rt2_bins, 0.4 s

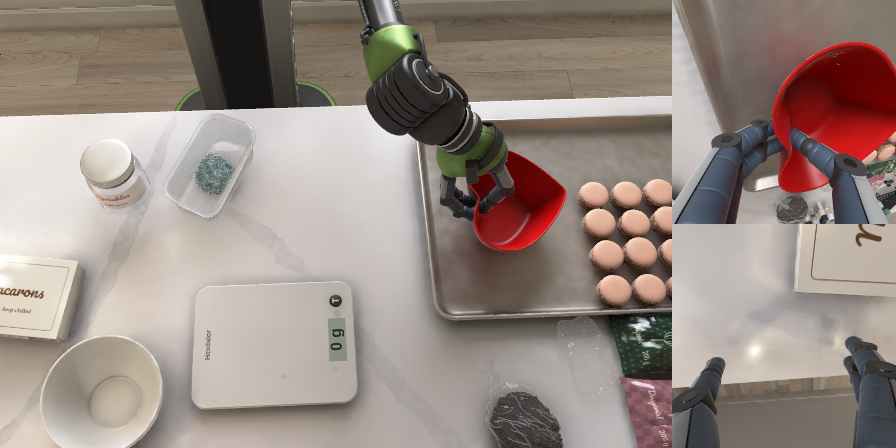R 569 -398 945, 0 0 -100, 100 0 0, 126, tips 0 -75 146, 12 74 147, -12 74 147. L 553 392 966, 21 21 -96, 10 97 24, 1, tips 0 12 144, 12 -6 146, -12 -6 145. Camera 964 164 1791, -43 3 -90, 5 100 1

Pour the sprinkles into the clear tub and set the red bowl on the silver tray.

0 128 128 128 128 128 128 0 128 128 128 128 128 128 128 128 128 128 127 128 128 128 128 255 128 139 134 128 118 134 128 118 133
